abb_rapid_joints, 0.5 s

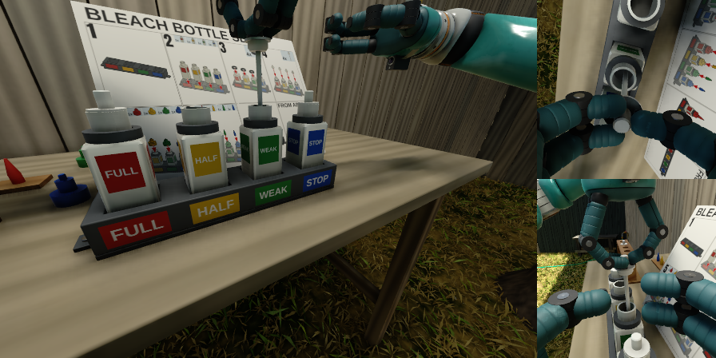R joints 68 50 -19 84 144 -83 20, 490 -90 222, -35 94 -1, 94 35 0, 20, tips 0 -19 130, 12 18 131, -12 18 131. L joints 134 50 -80 102 -69 87 122, 451 14 200, 4 -5 -100, 76 65 0, 3, tips 0 11 129, 12 -8 131, -12 -8 130. Torso joints 389. Base. Head 0 25. Camera 188 0 147, 91 0 -42, 0 -100 0
T_ROB_R: MoveAbsJ [67.7,49.6,-19.1,84.0,143.9,-83.3,20.3], vmax, fine, tool0;
T_ROB_R: g_MoveTo 20.1;
T_ROB_R: Set_thumb [0.0,-19.4,129.6];
T_ROB_R: Set_index [11.5,17.8,130.7];
T_ROB_R: Set_middle [-11.5,17.9,130.5];
T_ROB_L: MoveAbsJ [133.6,49.7,-80.4,102.3,-69.0,86.9,122.4], vmax, fine, tool0;
T_ROB_L: g_MoveTo 2.5;
T_ROB_L: Set_thumb [0.0,11.2,129.0];
T_ROB_L: Set_index [11.5,-8.4,130.5];
T_ROB_L: Set_middle [-11.5,-8.4,130.3];
Set_torso [389.2];
Set_base [0.0,0.0,0.0];
Set_head [0.0,24.5];

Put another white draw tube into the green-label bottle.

T_ROB_R: MoveAbsJ [67.7,49.6,-19.2,83.9,143.9,-83.3,20.2], vmax, fine, tool0;
T_ROB_R: g_MoveTo 19.6;
T_ROB_R: Set_thumb [0.0,-18.9,129.6];
T_ROB_R: Set_index [11.5,17.9,130.6];
T_ROB_R: Set_middle [-11.5,17.6,130.8];
T_ROB_L: MoveAbsJ [128.9,49.1,-83.0,106.3,-74.8,81.8,125.1], vmax, fine, tool0;
T_ROB_L: g_MoveTo 1.6;
T_ROB_L: Set_thumb [0.0,10.9,128.7];
T_ROB_L: Set_index [11.5,-8.4,129.9];
T_ROB_L: Set_middle [-11.5,-8.2,130.1];
Set_base [0.1,-0.1,0.0];
